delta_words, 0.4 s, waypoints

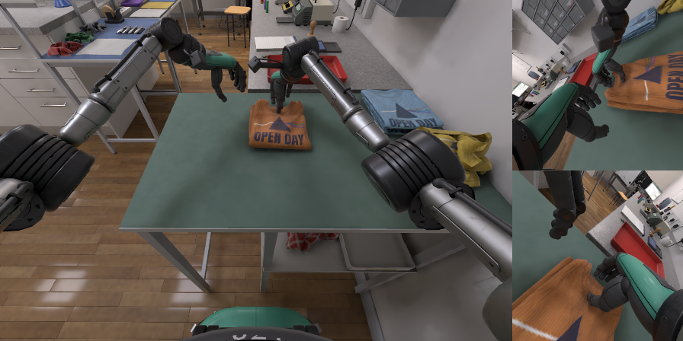R 68 386 591, 0 100 -1, -15 1 99, 38, tips 15 21 124, 21 73 125, 4 74 125, -12 75 122, -27 77 109. L -70 324 560, 16 98 12, -78 20 -59, 45, tips 15 -17 125, 21 -77 125, 4 -77 125, -12 -77 122, -28 -80 109. Base. Head 0 45. Camera 1314, 0 78 63, 100 0 0

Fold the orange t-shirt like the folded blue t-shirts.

R left 1 down 17 tipaway 0 open 1t500499500i500500500m500500500r500500500l500500500 L right 0 close 1t500500500i500500500r500500500l500500500 B500500500 E500500
